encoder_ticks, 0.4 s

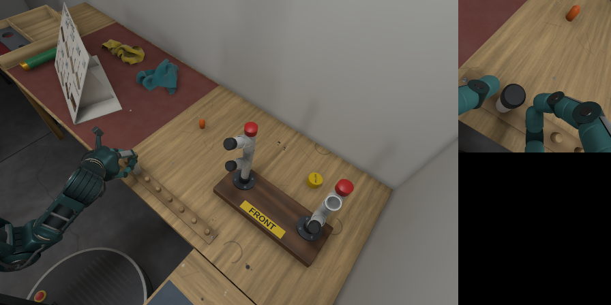R joints 27 -3 136 59 -103 73, 453 -24 120, 73 4 -68, 6 -100 0, 26, tips 0 -48 152, 7 4 152, -7 4 152. Torso joints 612. Base. Camera 227 -518 832, 50 30 -81, 58 -81 6
2350,2015,3594,2724,871,2884,26,0,-48,152,7,4,152,-7,4,152,612,0,0,2048

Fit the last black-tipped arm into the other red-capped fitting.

2339,1982,3499,2702,941,2775,24,0,-49,152,5,3,151,-6,3,151,612,0,0,2048
